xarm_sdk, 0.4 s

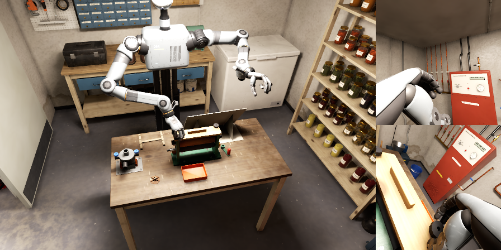R 522 -21 250, 1 -1 -100, 89 46 1, 40, tips 16 18 124, 26 75 124, 6 75 125, -13 40 65. L 591 422 550, 81 -13 -58, -52 -62 -58, 45, tips 17 -16 123, 26 -77 125, 6 -77 125, -13 -40 67. Base. Camera 1579 -204 1288, -73 17 -66, 22 98 1
right.set_servo_cartesian([522.2, -20.9, 250.0, 179.7, 0.8, 117.4])
right.set_gripper_position(358)
right.move_thumb(16.4, 17.8, 123.6)
right.move_index(26.1, 74.5, 124.4)
right.move_middle(5.6, 74.9, 124.9)
right.move_ring(-13.2, 40.4, 64.6)
left.set_servo_cartesian([590.8, 421.7, 550.1, -134.6, -34.7, -69.9])
left.set_gripper_position(395)
left.move_thumb(17.2, -16.1, 123.4)
left.move_index(26.3, -77.4, 124.7)
left.move_middle(5.6, -77.1, 124.8)
left.move_ring(-13.1, -40.4, 66.8)
base.move(0.0, 0.0, 0.0)

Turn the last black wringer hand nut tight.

right.set_servo_cartesian([521.9, -20.0, 250.1, 180.4, 0.3, 159.9])
right.set_gripper_position(360)
right.move_thumb(16.5, 18.0, 123.6)
right.move_index(26.5, 74.5, 124.4)
right.move_middle(5.6, 75.7, 124.8)
right.move_ring(-13.3, 40.3, 66.3)
left.set_servo_cartesian([590.9, 423.9, 549.8, -134.8, -34.8, -69.8])
left.set_gripper_position(398)
left.move_thumb(17.5, -15.8, 123.2)
left.move_middle(5.6, -77.0, 124.8)
left.move_ring(-13.1, -40.4, 66.9)
